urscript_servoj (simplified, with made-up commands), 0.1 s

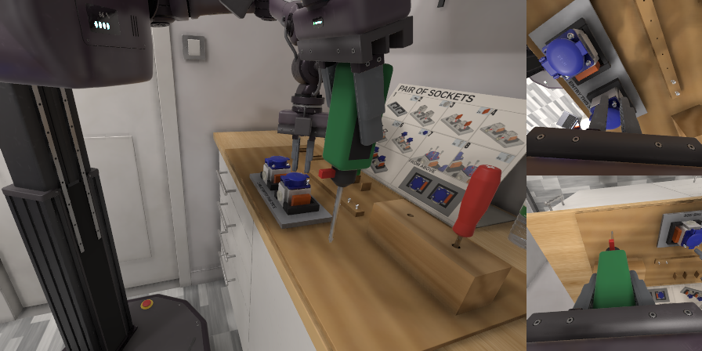R joints 118 48 -110 104 -68 9 118, 554 -181 257, 30 17 -94, -49 87 0, 42. L joints 98 26 -111 95 -68 6 64, 493 81 99, 2 -8 -100, 100 -8 3, 17. Torso joints 837. Base. Camera 512 -476 317, -17 90 -41, 98 21 5
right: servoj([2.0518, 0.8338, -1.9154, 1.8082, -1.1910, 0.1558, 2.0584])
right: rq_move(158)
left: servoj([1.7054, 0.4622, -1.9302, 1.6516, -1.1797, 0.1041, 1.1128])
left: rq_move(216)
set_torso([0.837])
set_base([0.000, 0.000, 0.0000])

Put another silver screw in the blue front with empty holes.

right: servoj([2.0535, 0.8349, -1.9144, 1.8096, -1.1924, 0.1565, 2.0589])
right: rq_move(181)
left: servoj([1.7075, 0.4647, -1.9287, 1.6553, -1.1819, 0.1047, 1.1140])
set_base([0.000, 0.000, 0.0001])
